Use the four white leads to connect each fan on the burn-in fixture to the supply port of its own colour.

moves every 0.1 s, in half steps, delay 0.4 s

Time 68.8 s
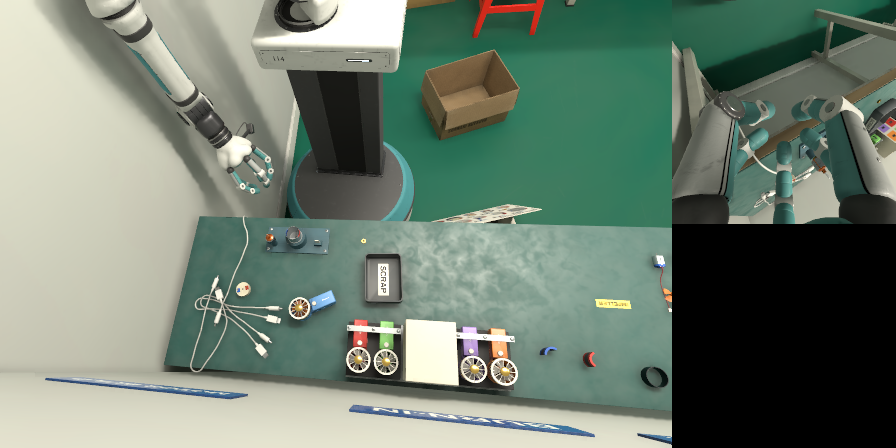C567 R417717370541582461521450416038t500471646i525492646m516521646r485521646l475492646e399562398

R495536513504508501500
R496526509501506503500
R499518508501504503500
hold
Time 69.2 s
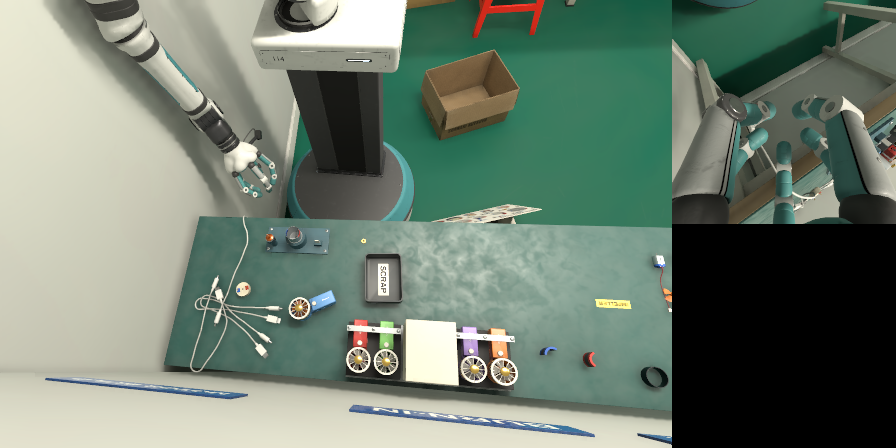C567 R415730374537584459512452413039t500472647i527491647m516522647r484522647l474492647e391575399

R499502502
hold
hold
R489502485499502502500
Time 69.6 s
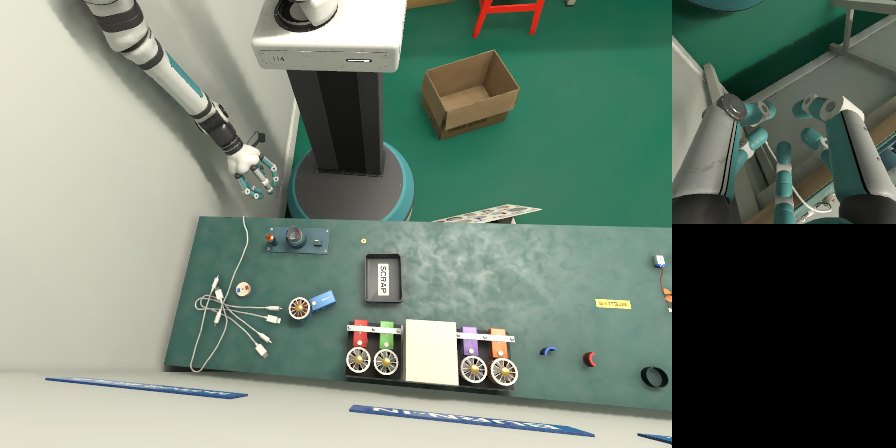C567 R414736376534585459509454412039t500472647i527491647m516522647r484522647l474492647e388581400

R476508469497506503500
R470512458496508505500
R467514454495510507500
R466514456495510507500
R469512459497508507500
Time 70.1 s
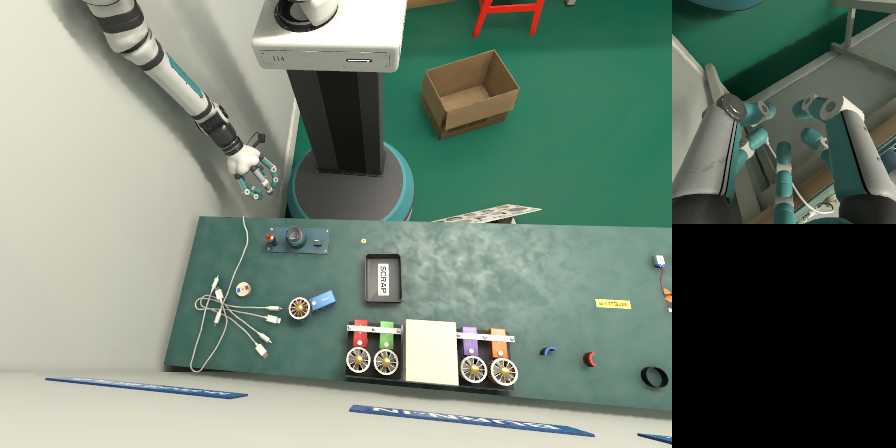C567 R413736375533585459509454412039t500472647i527491647m516522647r484522647l474492647e388581399

R476508469498508506500
R483506478497506503500
R490502487
hold
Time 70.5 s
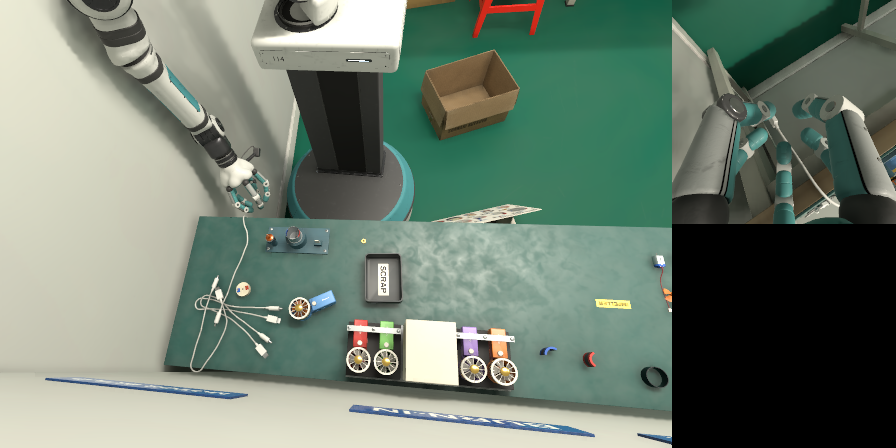C567 R405740364526585454504451413039t500472647i527491647m516522647r484522647l474492647e390585393

hold
hold
R506514496500502500500
R512530487
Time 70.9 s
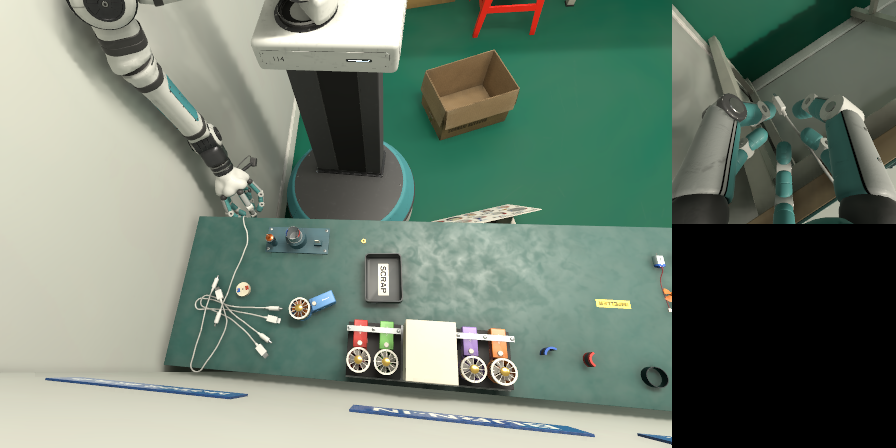C567 R401741360523584452503450414039t500472647i527491647m516522647r484522647l474492647e390586392

R511534472
R506528464499498502500
R504524469
R501522481
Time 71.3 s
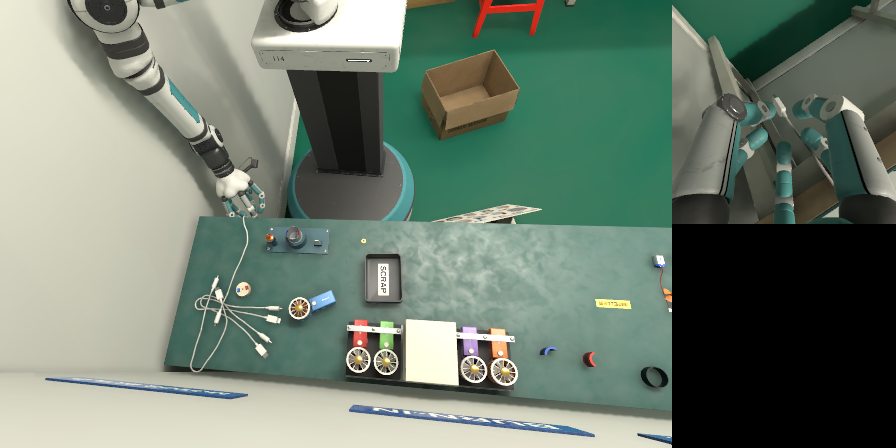C567 R402743359523584452502450414039t500472647i527491647m516522647r484522647l474492647e390587391

R501514492
hold
hold
hold
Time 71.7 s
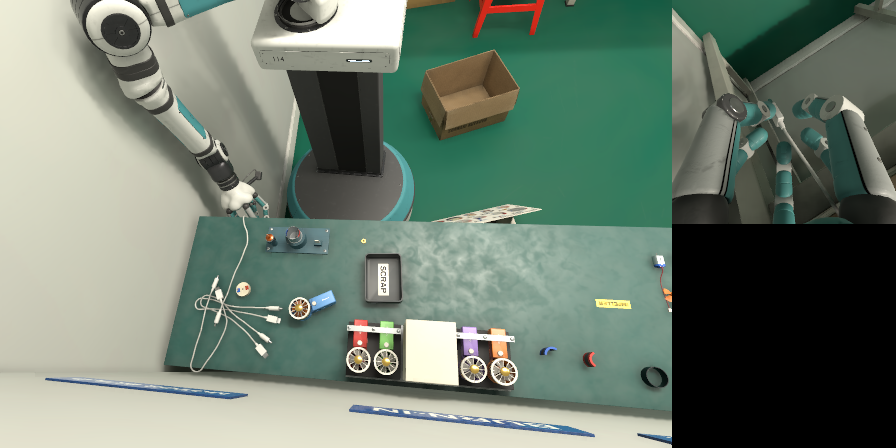C567 R403750352523584452503450414039t500472647i527491647m516522647r484522647l474492647e392596384

R502498505t500504500i496501500m498497500r502497500l503501500
R501498509t500506500i495502500m497496500r503496500l505501500
Rt500506500i495502500m497496500r503496500l505502500
Rt500506500i495502500m497495500r503496500l505502500
Rt500506500i495502500m497495500r503496500l505502500
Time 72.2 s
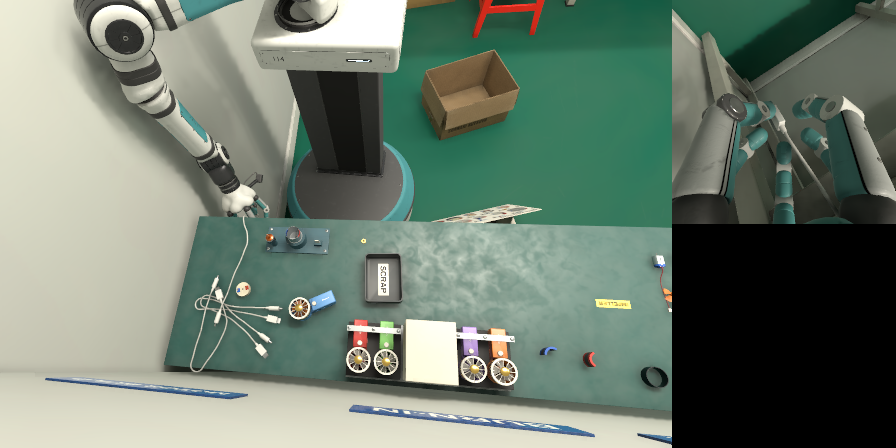C567 R403751351523584452503450414039t500472647i527491647m516522647r484522647l474492647e392596384

Rt500506500i494502500m496495500r503496500l505502500
Rt500506500i494502500m496495500r503495500l505502500
R501498503t500506500i494502500m496495500r504495500l506502500
Rt500506499i494502499m496495499r504495499l506501499
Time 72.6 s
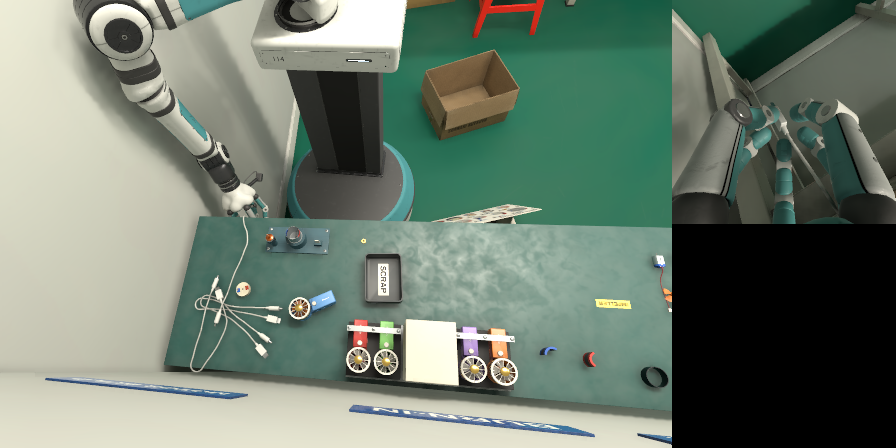C567 R403751352523584451503450414028t500479647i522493647m513518647r487518647l479493647e392596385

Rt500506499i494502499m496495499r504495499l506502499
R502498501t500506499i494502499m496495499r504495499l506502499
Rt500501500i499500500m499499500r501500500
Rt500500499r500500499l506501499
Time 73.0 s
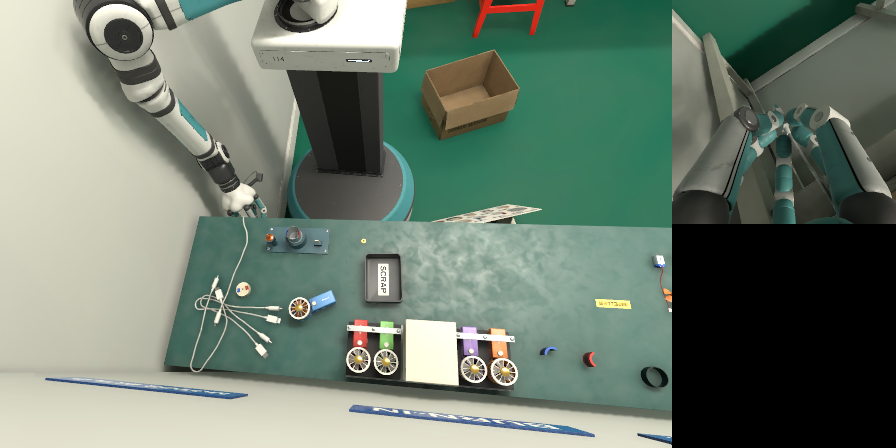C567 R403751352523584452503450414015t500486647i515495647m509513647r490513647l484495647e392596385

Rl508502501
Ri499500499l508502501
Rt500504498i494502497m497495497r503496498l507502497
Rt500508496i490503494m494491494r506492495l509502491
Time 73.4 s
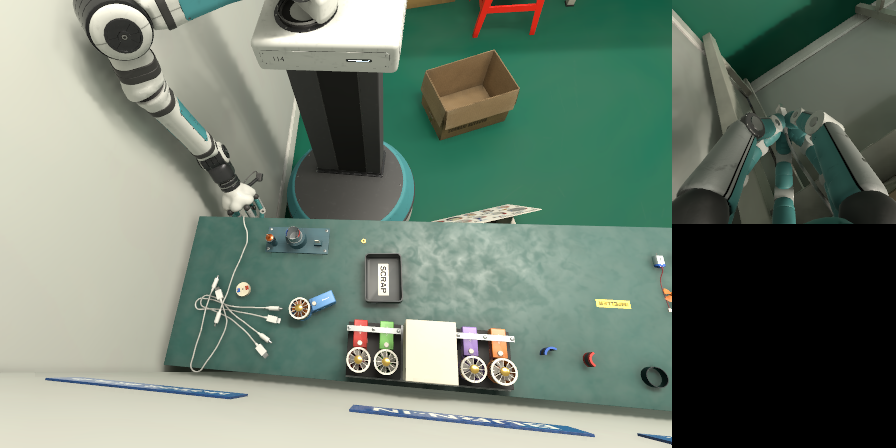C567 R403751352523584452503450414008t500490648i512496648m507510648r492511648l488497648e392596385

Rt500510495i486504492m491488492r508489493l513503488
Rt500509495i487504492m492489492r507490493
hold
hold
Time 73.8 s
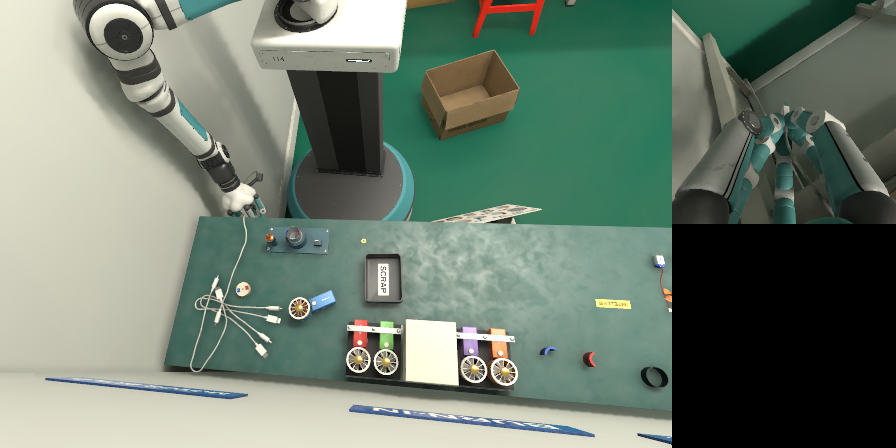C567 R403751352523584452503450414008t500489647i512496647m507510647r492511647l492498650e392596385

R508476507501500498500
R516452515500498494500
R520434521499496491500
R523426522497494490500
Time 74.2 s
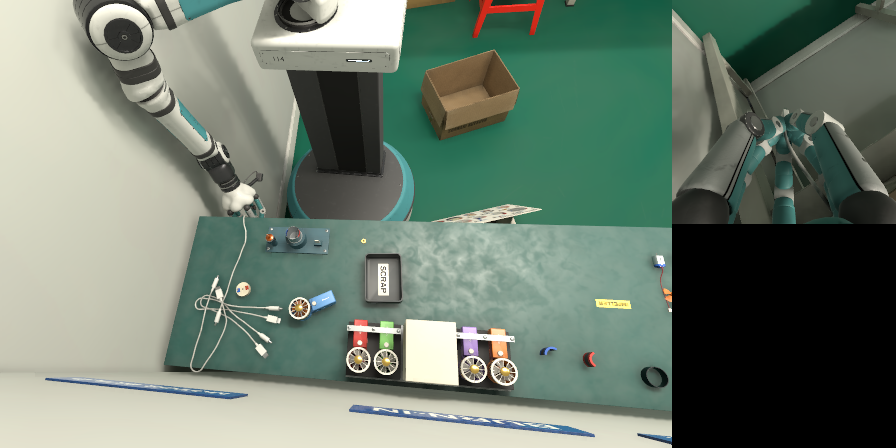C567 R403751352523584452503450414001t500492646i510497646m506507646r495507645l492498647e392596385

R521412517497494492500
R521402513498490495500
R520398508497488497500
R517398505496486499500
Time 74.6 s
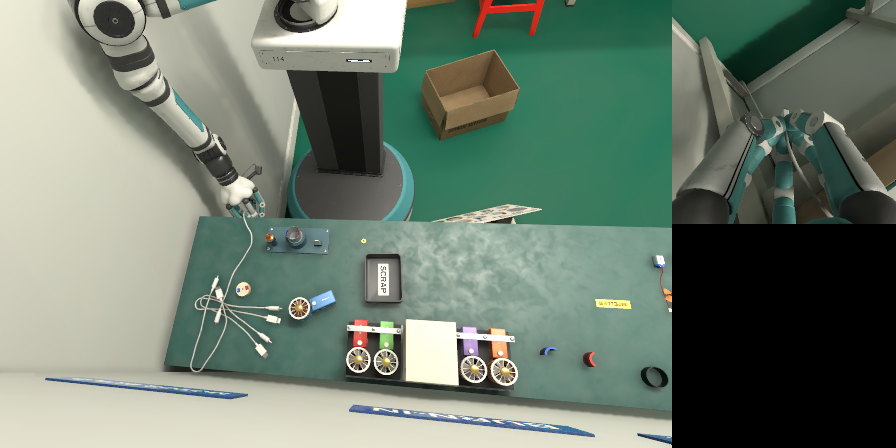C567 R406742355527584452502450414001t500492646i510497646m506507646r495507644l492498647e392588387

R510398496496484500500
R507398483494480504500
R502400468493476508500
R496406457493474512500
